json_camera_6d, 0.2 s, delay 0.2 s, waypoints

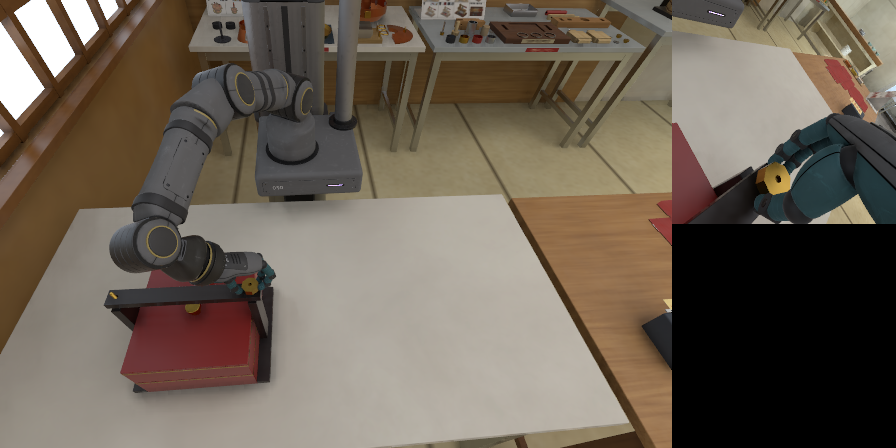R -152 109 601, -4 64 77, 92 -27 27, 25, tips 12 17 105, 20 54 106, 5 55 106. Base. Camera 754, 4 -64 -77
{"arm": {"position": [-0.152, 0.109, 0.601], "rotation": [-0.383, -0.721, 0.578, 0.923, -0.270, 0.274], "gripper": 0.025, "thumb": [0.012, 0.017, 0.105], "index": [0.020, 0.054, 0.106], "middle": [0.005, 0.055, 0.106]}, "base": [0.000, 0.000, 0.000]}

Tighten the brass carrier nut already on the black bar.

{"arm": {"position": [-0.152, 0.109, 0.600], "rotation": [0.488, -0.658, 0.573, 0.872, 0.398, -0.285], "gripper": 0.007, "thumb": [0.014, 0.035, 0.101], "index": [0.019, 0.045, 0.103], "middle": [0.006, 0.048, 0.103]}, "base": [0.000, 0.001, 0.000]}
